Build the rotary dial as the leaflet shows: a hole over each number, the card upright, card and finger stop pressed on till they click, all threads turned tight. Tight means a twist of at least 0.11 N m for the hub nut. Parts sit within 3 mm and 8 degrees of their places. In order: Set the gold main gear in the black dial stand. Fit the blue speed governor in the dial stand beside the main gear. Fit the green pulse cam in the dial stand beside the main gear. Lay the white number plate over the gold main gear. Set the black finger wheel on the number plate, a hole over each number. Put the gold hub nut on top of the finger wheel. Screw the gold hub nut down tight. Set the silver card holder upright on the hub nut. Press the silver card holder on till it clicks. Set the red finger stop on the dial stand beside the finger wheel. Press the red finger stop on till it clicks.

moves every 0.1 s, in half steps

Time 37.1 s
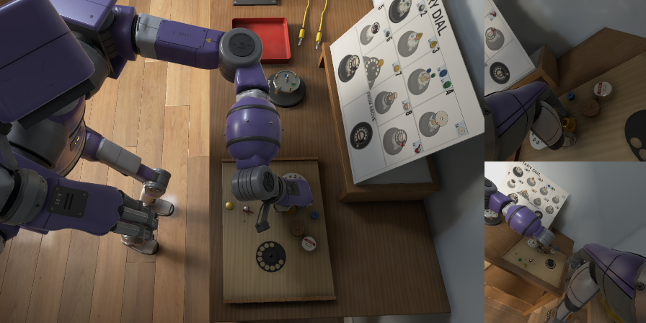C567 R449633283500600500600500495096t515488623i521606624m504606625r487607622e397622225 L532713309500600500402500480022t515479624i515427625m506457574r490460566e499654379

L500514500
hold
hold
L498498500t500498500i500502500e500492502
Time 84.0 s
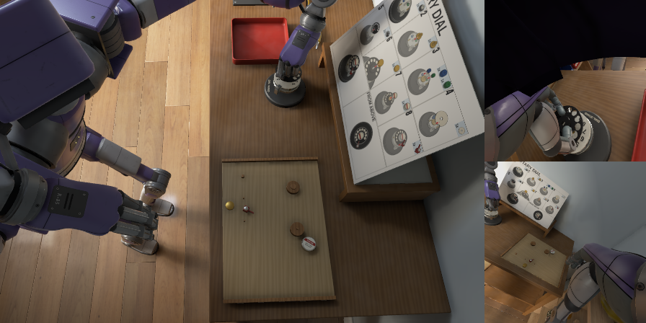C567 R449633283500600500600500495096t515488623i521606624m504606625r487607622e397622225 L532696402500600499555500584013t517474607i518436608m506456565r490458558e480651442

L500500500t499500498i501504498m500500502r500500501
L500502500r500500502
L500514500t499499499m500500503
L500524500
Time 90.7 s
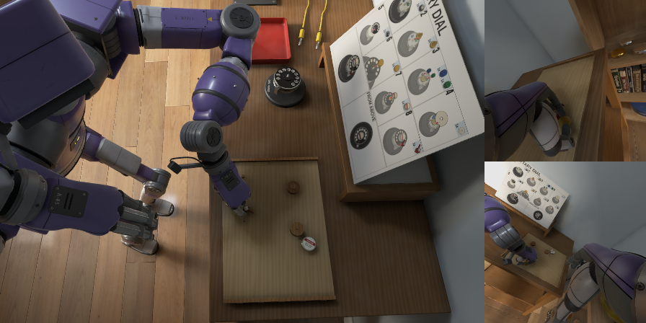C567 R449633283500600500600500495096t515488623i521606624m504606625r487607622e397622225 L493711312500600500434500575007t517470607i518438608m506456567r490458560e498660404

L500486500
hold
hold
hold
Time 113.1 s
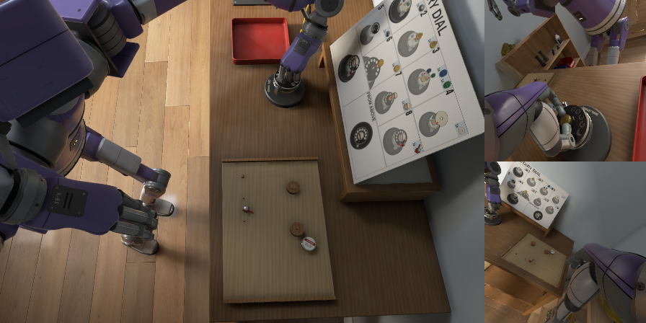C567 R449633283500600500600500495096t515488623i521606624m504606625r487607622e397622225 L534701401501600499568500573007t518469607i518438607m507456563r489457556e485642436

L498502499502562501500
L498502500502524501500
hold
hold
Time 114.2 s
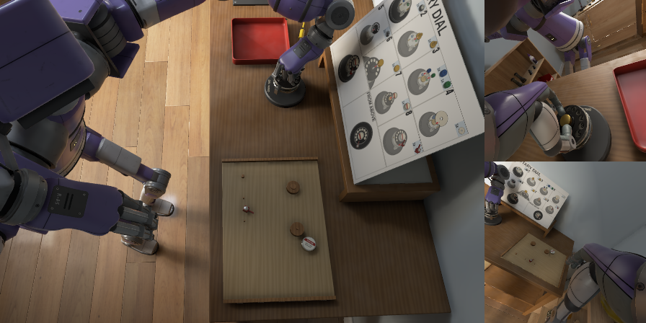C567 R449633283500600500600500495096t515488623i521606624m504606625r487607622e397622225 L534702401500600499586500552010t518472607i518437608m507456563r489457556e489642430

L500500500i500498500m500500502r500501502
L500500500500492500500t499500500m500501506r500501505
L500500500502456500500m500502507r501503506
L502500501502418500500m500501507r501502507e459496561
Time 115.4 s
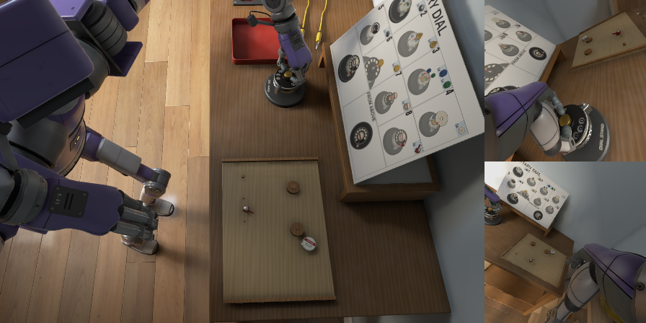C567 R449633283500600500600500495096t515488623i521606624m504606625r487607622e397622225 L534702402500600501436499577012t517473607i518434608m507457574r490460566e459646459

L498498500498416500500
L498500500500418500500
L500500502500416498500
L500498502500410498500
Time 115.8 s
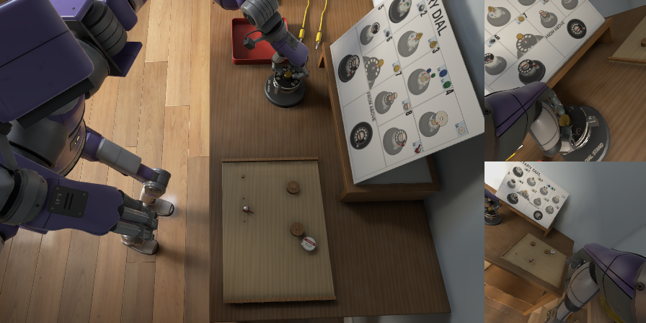C567 R449633283500600500600500495096t515488623i521606624m504606625r487607622e397622225 L534702403500600500403500524012t517473607i518434608m507457574r490460566e455647461

L500500500500404500500
Re498500500 L500500500500400500500e560476466
L500500500502396500500
L498498500502396500500
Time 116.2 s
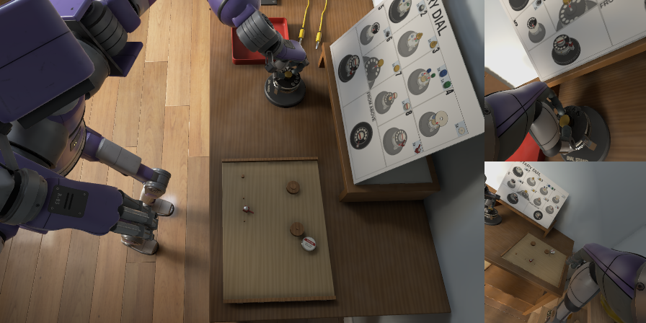C567 R449633283500600500600500495096t515488623i521606624m504606625r487607622e397622225 L534702403500600499409500460012t517473607i518434608m507457574r490460566e467643454

L498500499500396502500e577476433
L498502500500394502500e575472423
L498502499502394501500
L498500499502396501500e557494427
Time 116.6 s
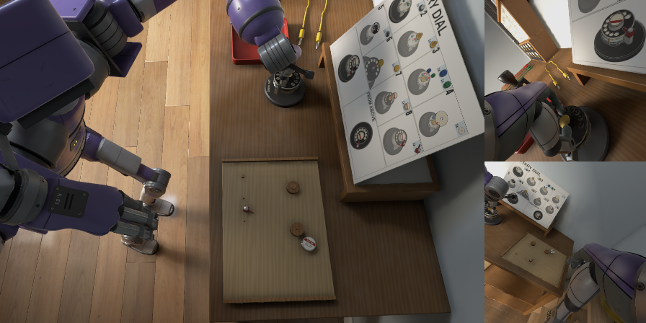C567 R449633283500600500600500495096t515488623i521606624m504606625r487607622e397622225 L533702402501600500472500404012t517473607i518434608m507457574r490460566e482638440

L497500497500394502500e548494431
L499500496500394502500e538482434
L500500498500400502500e531478439
L501498498500428500500
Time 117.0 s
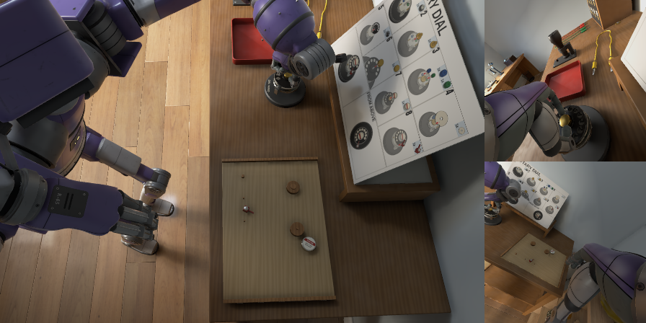C567 R449633283500600500600500495096t515488623i521606624m504606625r487607622e396622225 L533702402500600500547500411012t517473607i518434608m507457574r490460566e490635426

L500500498500472500500
L500500500500494500500
hold
Lt500498500i499501500
Lt500495499i500505500
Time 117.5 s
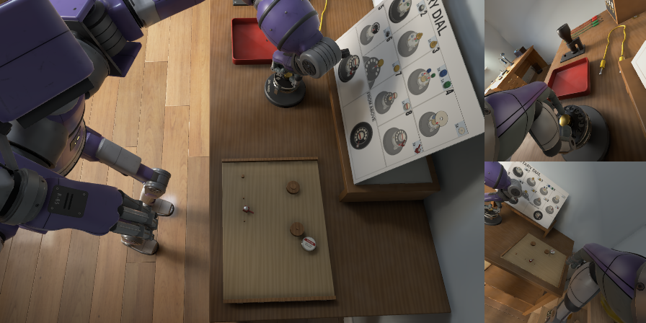C567 R449633283500600500600500495096t515488623i521606624m504606625r487607622e396622225 L533702402500600500552500415012t517472607i518434608m507457574r490460566e491635424

hold
Lt500496500i500505500
Lt500499499i500502498
Lt501495497i501506496m500500498r500500498
L500500500500502500500t501490495i502510494m500500497r500500497
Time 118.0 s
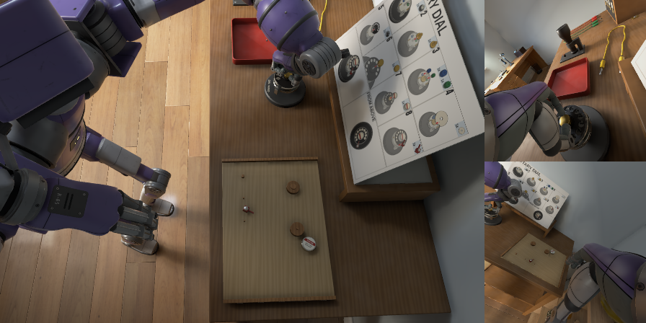C567 R449633283500600500600500495096t515488623i521606624m504606625r487607622e396622225 L533702402500600500552500415007t517469606i518438607m507457573r490460566e491635424

L500500502500532500500m500500497e494486508
L499500504500572500500t501489495i502511495m500500497r500500497
L499500504500596500500m500500497r500500497
L501500504500602500500m500500497
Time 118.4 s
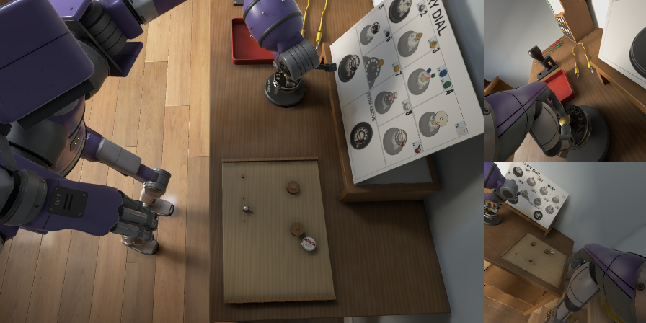C567 R449633283500600500600500495096t515488623i521606624m504606625r487607622e397622225 L533701402500600500499500400007t517469606i518438607m507457569r490460561e488633430

L501500504500604500500t501488494m500500497r500500497e457494561
L503502503500602500500
L502502501500604500500m500500497r500499497e440536578
L503502503500602500500
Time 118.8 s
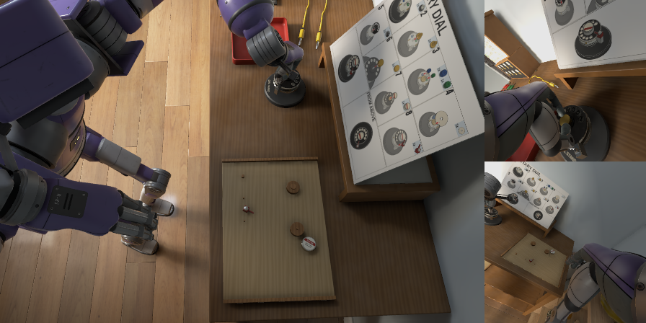C567 R449633283500600500600500495096t515488623i521606624m504606625r487607622e397622225 L533702403500600500429500430006t517469606i518438607m507457566r490459558e477636445

L503502503500604500500
L504502501500604500500m500499498r500499498
L504502501500602500500
L504502501498598500500
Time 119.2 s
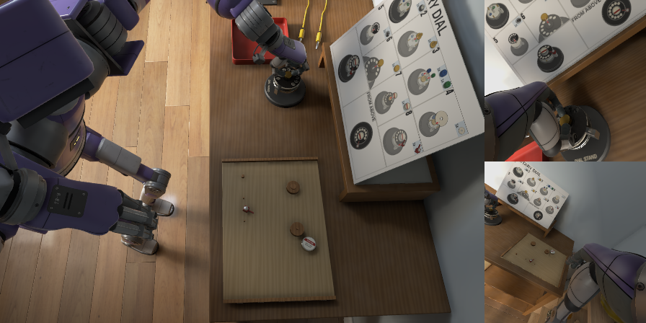C567 R449633283500600500600500495096t515488623i521606624m504606625r487607622e397622225 L534702403499600501400499500007t517469606i518438607m507456563r490458556e461644458

L504502499498594500500
L502502500500588500500
L502502500500584500500
L502502500500582500500
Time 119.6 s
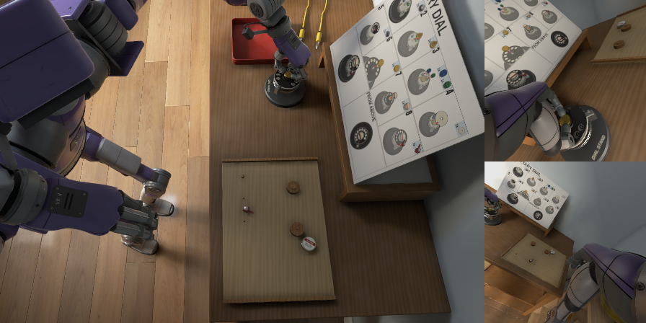C567 R449633283500600500600500495096t515488623i521606624m504606625r487607622e397622225 L534702403499600501417499555007t517469607i518438607m507456563r490458556e455647461

L501502498500584500500
L501502498500588500500
L501502498500594500500
L501502498500600500500
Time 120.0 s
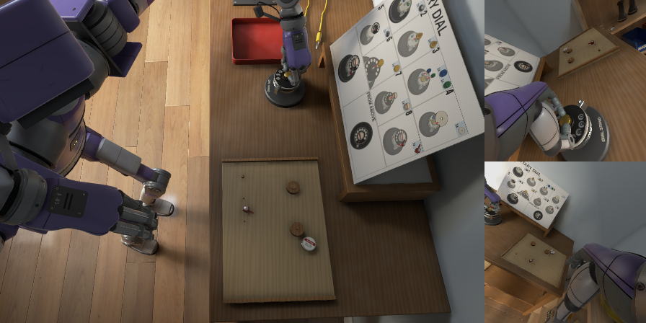C567 R449633283500600500600500495096t515488623i521606624m504606625r487607622e397622225 L534702402500600501468499595007t517469607i518438607m507456563r490458556e464645456

L499502496500604500500e575486444
L499502496500602500500
L499502496500604500500
L497502497500606500500e573494417
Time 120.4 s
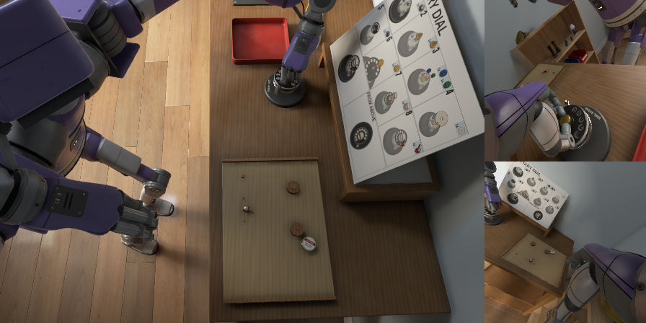C567 R449633283500600500600500495096t515488623i521606624m504606625r487607622e397622225 L534702402501600499553501585007t517469606i518438607m507456563r490458556e480643443

L498502499502604500500
L498502499502580501500
L498500499502540501500
hold
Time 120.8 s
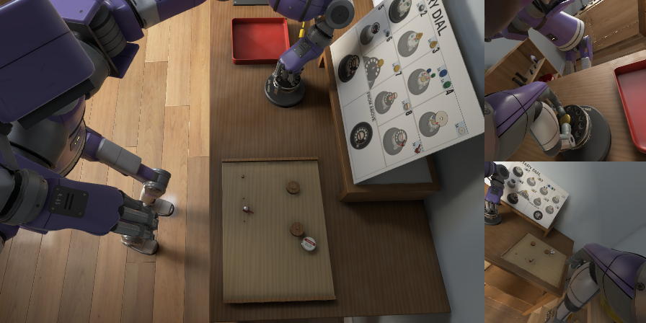C567 R449633283500600500600500495096t515488623i521606624m504606625r487607622e397622225 L534702401500600499585501553007t518469607i518438607m507456563r490458556e489643430

hold
hold
Lt501494497i501506498
L498502500502502500500t499500500i500501500
Lt500501500i500499500
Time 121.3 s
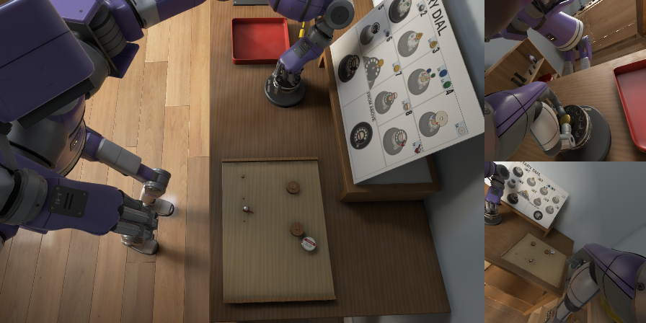C567 R449633283500600500600500495096t515488623i521606624m504606625r487607622e397622225 L534702401500600499586500552007t518469607i518438608m507456563r490458556e489643430

Lt500502500i500498500
Lt500503500i500497500
L500500500
hold
Lm500501503r500501502
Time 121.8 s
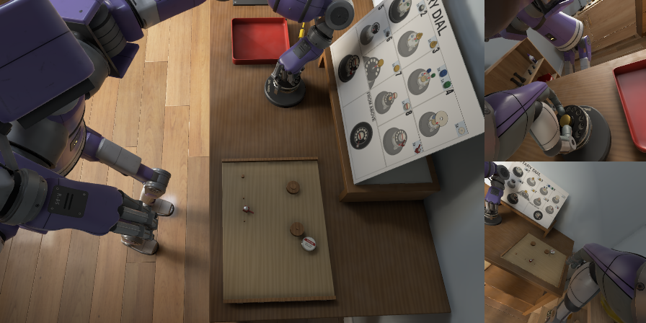C567 R449633283500600500600500495096t515488623i521606624m504606625r487607622e397622225 L534702401500600500586500552012t518473607i518435608m507456563r490458556e489643430

L500500502500476500500m500500506r500501505
L502500501500434500500t500499500m500500506r500502508
L502500501500406500500m500500506r500501506e452494569
L501500504500398500500m499500505r500500505
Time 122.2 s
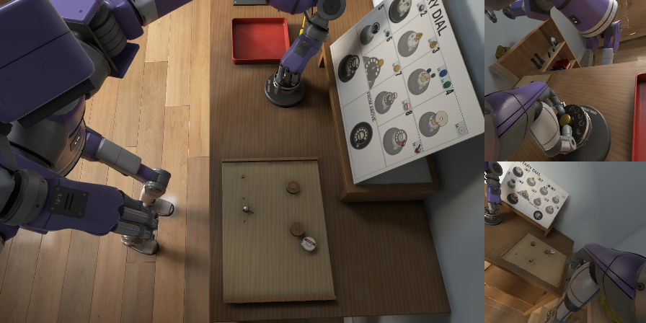C567 R449633283500600500600500495096t515488623i521606624m504606625r487607622e397622225 L534702401500600501565499576012t518472607i518435608m507456569r490460562e483642439

L501500504500396500500m499500504r500500503
L500498502498396499500
L500498502498396499500
L500498502498400499500m500500501
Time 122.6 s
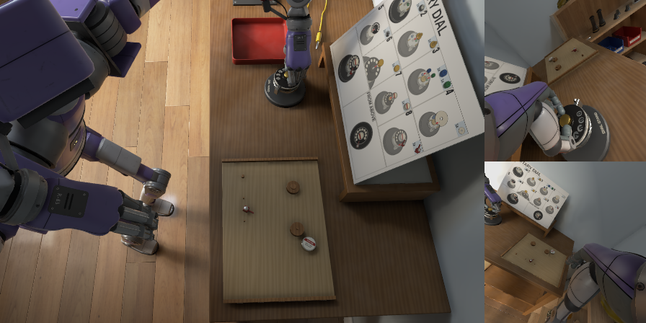C567 R449633283500600500600500495096t515488623i521606624m504606625r487607622e397622225 L534702402500600501482499598011t518472607i518435608m506456573r490460566e467644454

L500500502500404498500
L499500502500410500500
L498500500498416500500
L498500500498418499500
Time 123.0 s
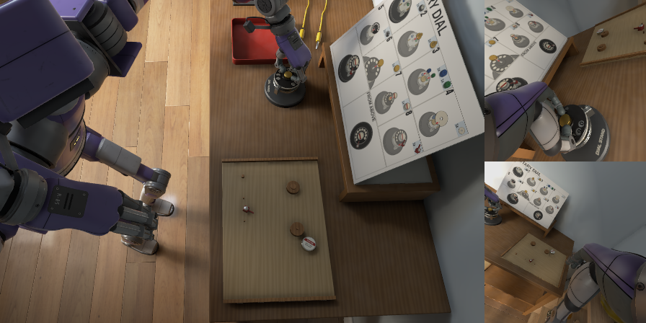C567 R449633283500600500600500495096t515488623i521606624m504606625r487607622e397622225 L534702403499600501424499565011t518472607i518435608m506456574r490460566e456647461

L500500502500418498500
L500498502500412500500
Re498500500 L500500500500406500500e531484483
Re506504499 L500500500500402500500
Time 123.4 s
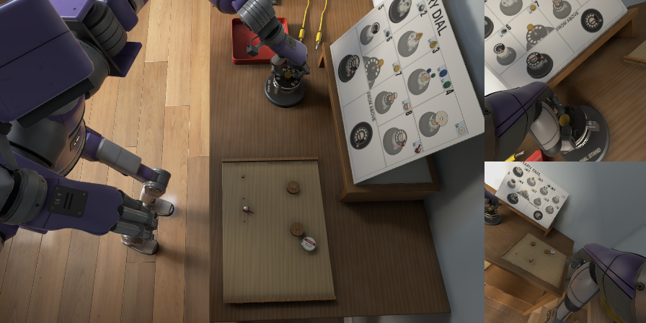C567 R449633283500600500600500495096t515488623i521606624m504606625r487607622e396622225 L534702403499600500401499514011t518472607i518435608m506456574r490460566e458646460

L500496502500398500500
L498500500502396500500
L498502500502394500500e581474432
L498502500502394501500
